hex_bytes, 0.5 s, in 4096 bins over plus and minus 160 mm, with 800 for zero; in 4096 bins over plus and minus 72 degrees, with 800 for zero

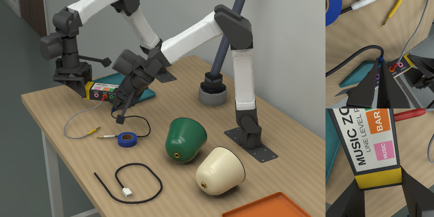R -253 850 1633, 6 100 -3, -19 -2 -98, 60. L -151 849 1509, -44 71 55, -79 -60 13, 7. Camera 926, 0 49 87, 100 0 0

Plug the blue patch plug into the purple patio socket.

80080080080080080056B7F28078037FF7F3814FFF
